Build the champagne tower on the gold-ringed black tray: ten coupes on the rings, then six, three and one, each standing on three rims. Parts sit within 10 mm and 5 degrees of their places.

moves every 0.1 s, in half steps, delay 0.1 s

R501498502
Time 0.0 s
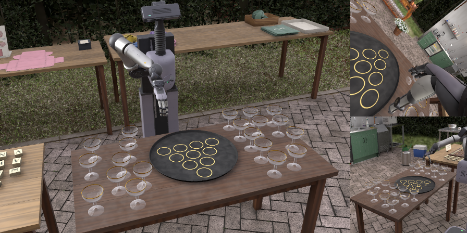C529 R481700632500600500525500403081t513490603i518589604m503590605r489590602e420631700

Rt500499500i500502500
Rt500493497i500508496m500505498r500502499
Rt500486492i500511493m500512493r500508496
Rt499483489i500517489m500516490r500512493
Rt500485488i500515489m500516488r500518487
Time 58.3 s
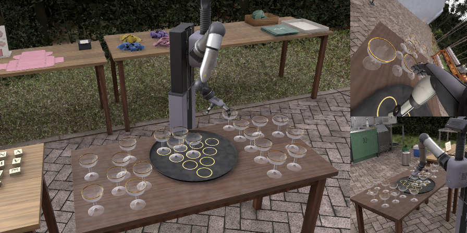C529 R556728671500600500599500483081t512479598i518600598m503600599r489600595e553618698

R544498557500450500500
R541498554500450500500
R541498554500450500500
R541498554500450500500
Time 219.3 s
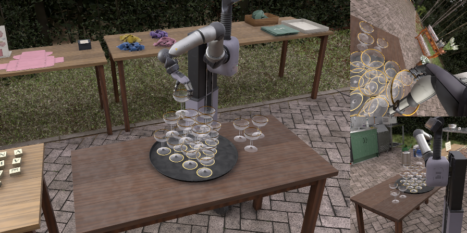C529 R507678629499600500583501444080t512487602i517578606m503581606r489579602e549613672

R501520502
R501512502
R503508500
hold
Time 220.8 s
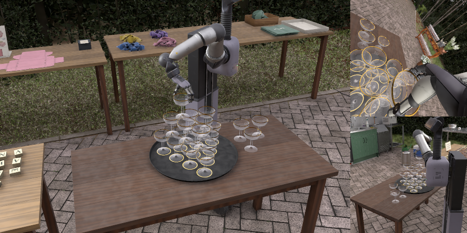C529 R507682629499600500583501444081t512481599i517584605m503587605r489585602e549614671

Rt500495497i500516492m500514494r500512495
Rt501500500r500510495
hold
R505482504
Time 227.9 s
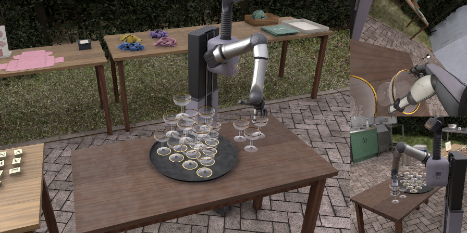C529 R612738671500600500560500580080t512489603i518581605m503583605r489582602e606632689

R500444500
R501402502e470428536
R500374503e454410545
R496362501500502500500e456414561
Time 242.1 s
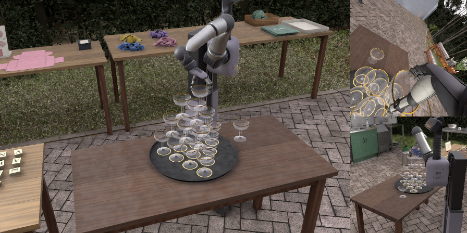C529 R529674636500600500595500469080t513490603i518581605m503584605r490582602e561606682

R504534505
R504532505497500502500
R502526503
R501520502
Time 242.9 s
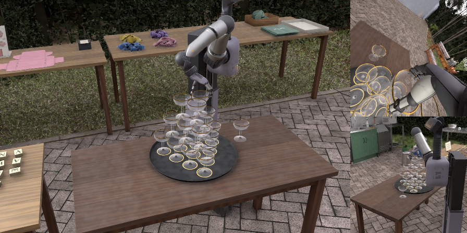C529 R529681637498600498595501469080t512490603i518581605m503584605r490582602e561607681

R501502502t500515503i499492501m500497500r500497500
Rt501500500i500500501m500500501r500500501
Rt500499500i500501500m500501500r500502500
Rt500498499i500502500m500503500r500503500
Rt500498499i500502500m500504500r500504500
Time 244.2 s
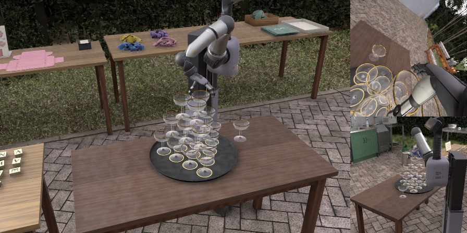C529 R529682637498600498595501469081t512479597i518600598m503601599r489600596e561607680

hold
R505482504
R510454507502498499500
R533438517502490499500
R563446533502480499500
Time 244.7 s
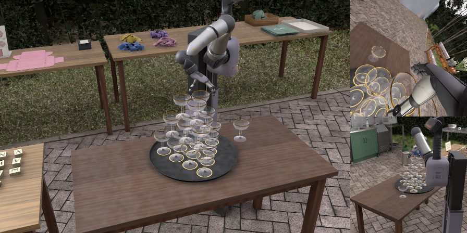C529 R530677637499600499595501470081t513479598i518600598m503601599r489600596e563606683

R594466547502470499500
R615484555502460499500
R625508558502454499500e568494559
R621536556502452499500
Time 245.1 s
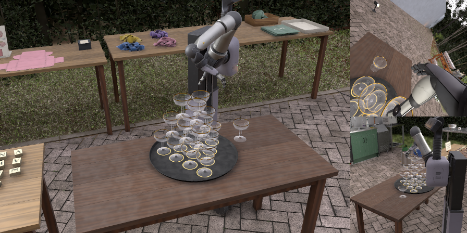C529 R547673645499600499599501490081t513479598i518600598m503601599r489600596e574604692

R611566553502454499500
R602586551502456499500
R595600548502458499500
R591606546502458499500
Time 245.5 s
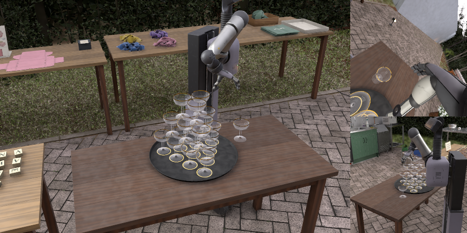C529 R563683652500600500599500512081t513479598i518600598m503601599r489600596e581605696

R583614542500462500500
R574620537500466500500
R563626533500470500500
R558632529499472498500
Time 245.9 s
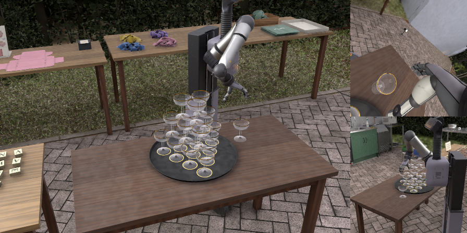C529 R577705659500600500594500535081t513479598i518600598m503601599r489600596e590612691

R551628527499474498500
R544620524499478498500
R533592520500484500500
R520556513
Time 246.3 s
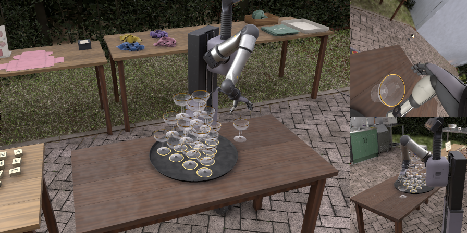C529 R584723662500600500589500546081t513479598i518600598m503601599r489600596e593620684

hold
hold
hold
hold
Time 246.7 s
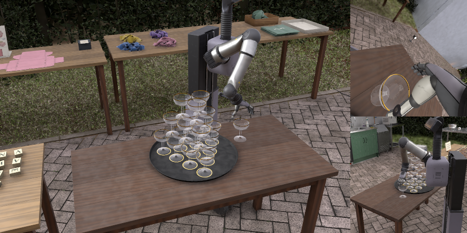C529 R586728663500600500587500548081t513479598i518600598m503601599r489600596e595624681

hold
R500512503
R500524503
R500540503
R500548500
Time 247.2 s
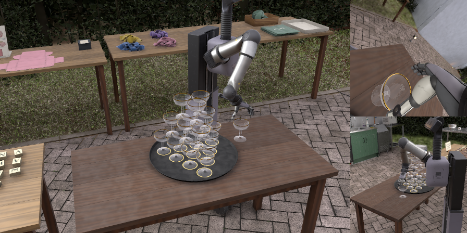C529 R585731663500600500587500548081t513479598i518600598m503601599r489600596e595626679

R500546500
R500540503
R500524503
hold
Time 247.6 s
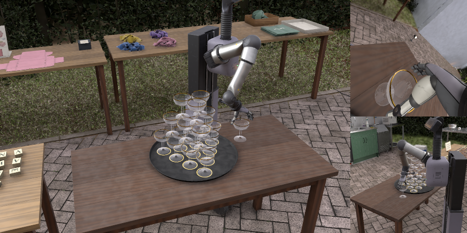C529 R585738663500600500587500548081t513479598i518600598m503601599r489600596e595632675

hold
R501500502
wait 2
Rt500507504i500492505m500491505r500493505
Rt500512506i500488507m500487506r500489507
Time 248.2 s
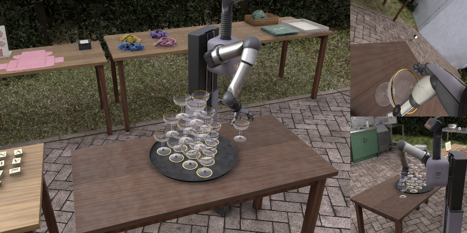C529 R586739663500600500587500548081t513480598i517599599m503599600r489599596e595632674

Ri500488506m500487505r500489506
Ri500486503m500488502r500488503
Rt500493496i500491502m500490501r500488501
Ri500503499m500492500r500488500
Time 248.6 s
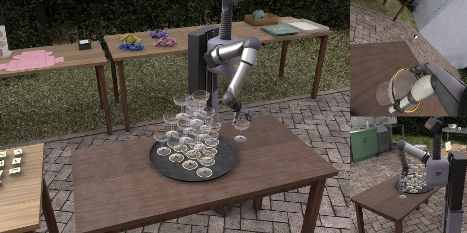C529 R586739663500600500588500548081t513486602i517584605m503584605r489584602e595632675

Rt500514504i500496502m500499501r500495500
Rt500527507i500488503m500497501
Rt500535507i500480503m500495501r500497500
Rt500530505m500490500r501493500
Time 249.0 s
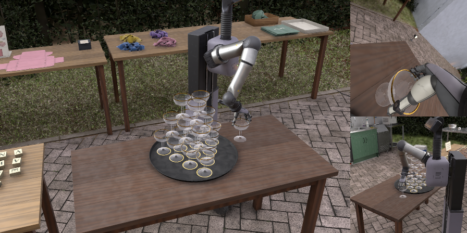C529 R585738663500600500588500548081t513488603i518584606m503583606r489581602e595632675

Rt500529504
hold
Rr501493500
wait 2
R501474502
R501444502
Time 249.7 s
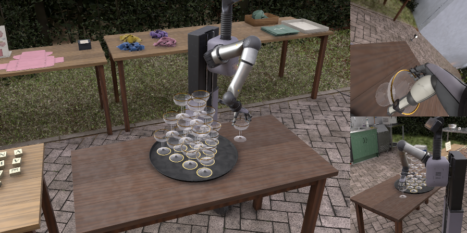C529 R585738663499600500588501548081t513487602i518581606m503582606r489580602e595631675

R501404502
R500374503
R496356501t499529504i499486501r501493501
R489352499500504500500
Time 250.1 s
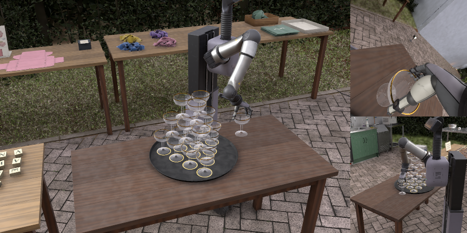C529 R586723663500600500587500548081t514487602i518581606m503582606r489580602e594619686

R472356486500514500500
R453364478500524500500
R438368469500530500500
R430372465500532500500t498528504m501491500
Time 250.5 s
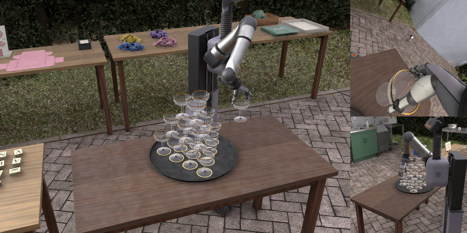C529 R581700660500600500591500541081t514487602i518581606m503582606r489580602e589609697

R428374462500534500500
R428376462500534500500
R428376462500534500500
R427376460500534500500
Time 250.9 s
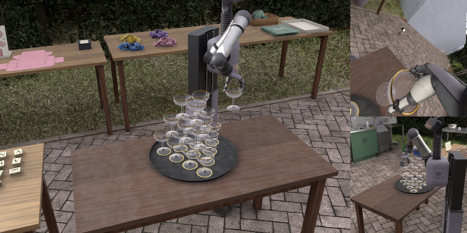C529 R571682655500600500597500526081t513487602i518581606m504582606r489580602e584605700

R425374462500532500500t498527504
R425378462501530502500
R420390458500532500500
R412408454500532500500
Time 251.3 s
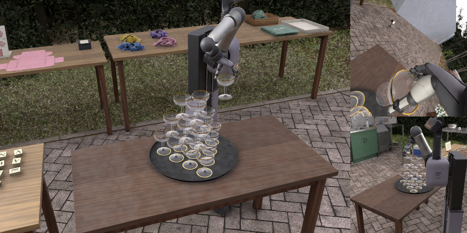C529 R558662648501600500600499507081t513487602i518580606m504582606r489580603e577601701

R399434447500536500500
R387456438500538500500
R378470433500538500500t499526504
R376478431498536501500e403516439
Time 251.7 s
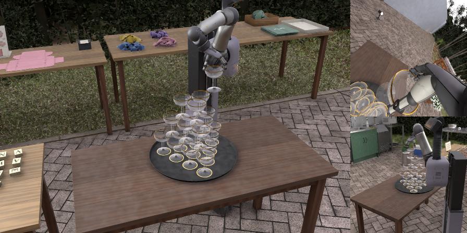C529 R540649638501600500599499485081t513487602i518580606m504582606r489580603e563601692

R387482438498530501500e406520446
R404484450498524501500e416522456
R437490467e444518470
Re469512483
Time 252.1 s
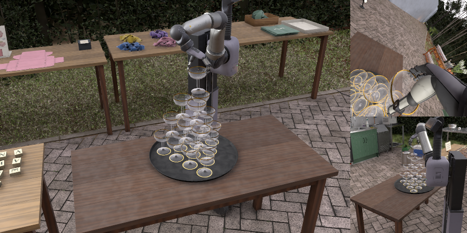C529 R522646628501600500595499469081t513487602i518580606m504582606r489580603e549604684

hold
hold
Rt499525505m500492500
R501496502
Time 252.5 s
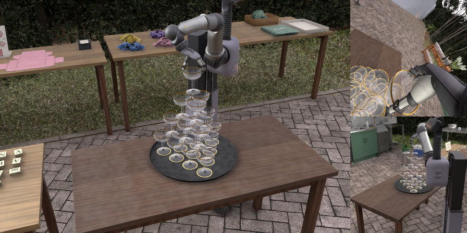C529 R519646626500600500595499467081t513487602i518580606m504582606r489580603e548605683

hold
hold
R506512501501500502500t500524505
R508524501501500504500
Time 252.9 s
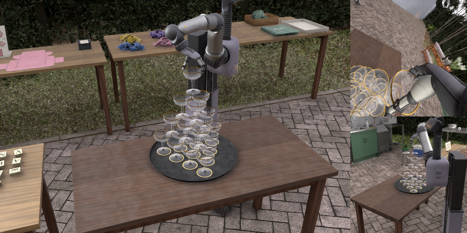C529 R519646626500600500595500467081t513486602i518580606m504581606r489580603e548605683

R508532501
R506532501
R504526502
R501520502
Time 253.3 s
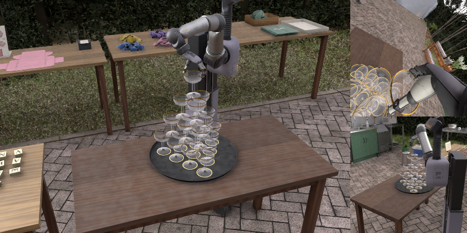C529 R520651626499600500595501467081t513486602i518580606m504581606r489579603e550605682

R501512502
R501508502
hold
hold
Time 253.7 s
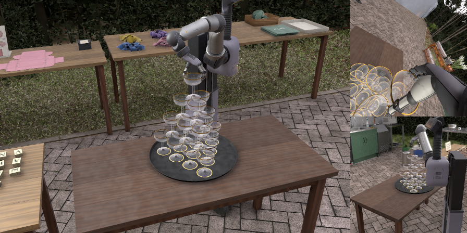C529 R520653626498600500595501468081t513486602i518580606m504581606r489579603e550605682

hold
Rt499518504i499491501m500494500r501495500
Rt500506502i500497501m500498500r500498500
Rt500499500i500501500m500501500r500501500
Rt500498499i500502500m500503500r500503500
Rt500496498i500503500m500504500r500504500
Rt500496497i500503500m500505500r500505500
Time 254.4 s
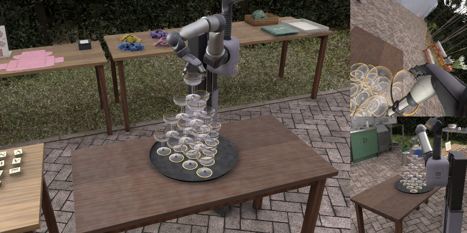C529 R520654626499600500595501467081t513483601i518583606m503583606r489581603e550605682

Rt500493494i500514493m500514494r500514496
Rt499494495i500516491m500513494
Rt499499499i500515491m500512494r500511495
R502498503i500507496r500508496
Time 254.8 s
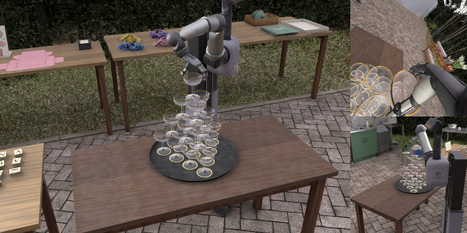C529 R520654626499600500595501467081t513476595i518599598m503598600r489595599e550605682

Ri500501500
hold
R503494500
R507470500
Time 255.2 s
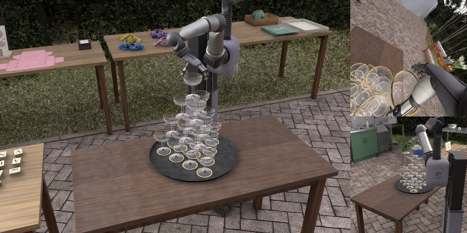C529 R520654626499600500595501467081t512478597i518600598m503600599r489600596e550605682

R517446499
R543438497499500498500
R572448492
R600464486
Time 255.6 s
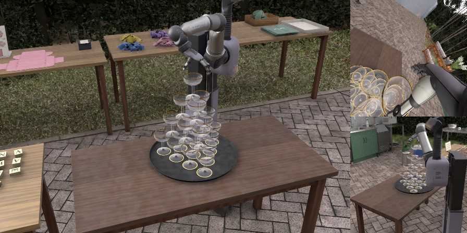C529 R525645625499600500595501467081t512478597i518600598m503600599r489600596e553604684

R619478482502498499500e563494517
R628484480
R632486482500498497500
R632488482
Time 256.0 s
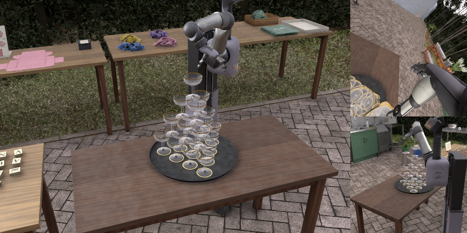C529 R542642622499600500595501468081t512478597i518600598m503600599r489600596e561603686

R632488482
R632488482
R632488482
R621490483500502500500
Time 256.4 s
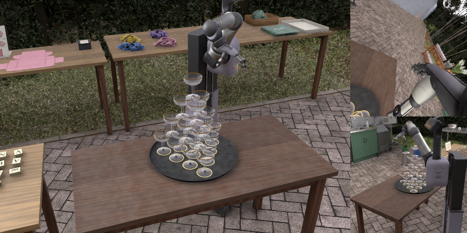C529 R566640618500600500595500468081t512478597i518600598m503600599r489600596e575605689

R606490487
R571494491
hold
R513498500
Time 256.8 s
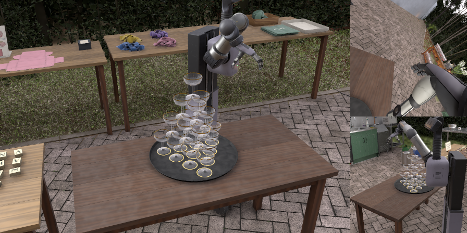C529 R579639616500600500595501468081t512478597i518600598m503600599r489600596e580607689

hold
hold
hold
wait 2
R498498504
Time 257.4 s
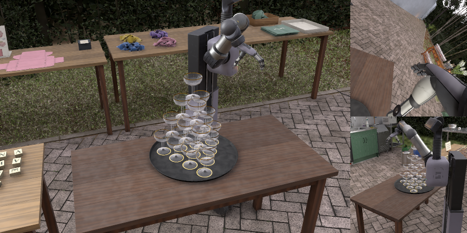C529 R580639616500600500595500468081t512478597i518600598m503600599r489600596e581608689

hold
hold
hold
hold
hold
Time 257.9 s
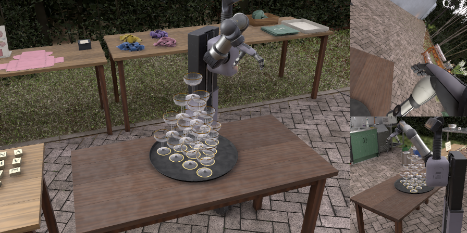C529 R580639616500600500595500468081t512478597i518600598m503600599r489600596e581607690

hold
hold
hold
hold
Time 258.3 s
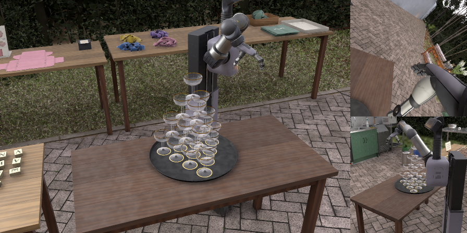C529 R580639616500600500595500468081t512478597i518600598m503600599r489600596e581607690

done
